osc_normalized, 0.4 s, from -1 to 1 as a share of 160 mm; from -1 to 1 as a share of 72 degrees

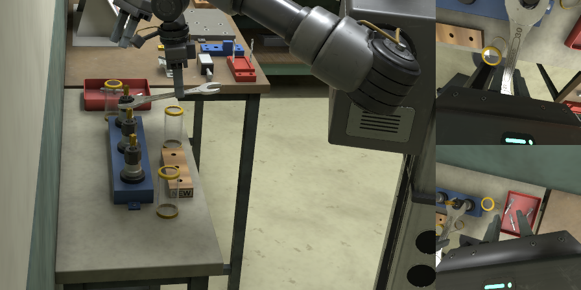R 652 -221 178, 30 30 -90, 71 -71 0, 34. L 471 -84 127, -14 0 -99, 25 -97 -4, 21. Base. Camera 210 1352 786, 10 -87 -48, -99 -15 7

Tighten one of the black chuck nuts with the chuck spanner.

[0.000, 0.000, 0.000, 0.000, 0.000, 0.000, 0.39, -0.006, 0.226, -0.003, 0.005, 0.003, -0.217, 1.00, 0.000, 0.000, 0.000]
